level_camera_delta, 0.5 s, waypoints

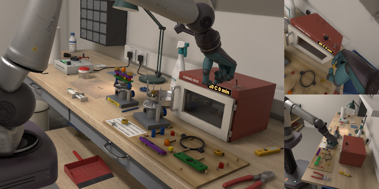R 236 248 889, 0 100 0, 80 0 59, 5, tips 18 32 105, 18 60 107, 6 44 73, -10 40 65, -21 39 59. Base. Camera 456, 2 31 95, 100 -7 0

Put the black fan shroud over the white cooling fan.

R489689515500499500501t500499501i500502501m500500501r500500501l501500500
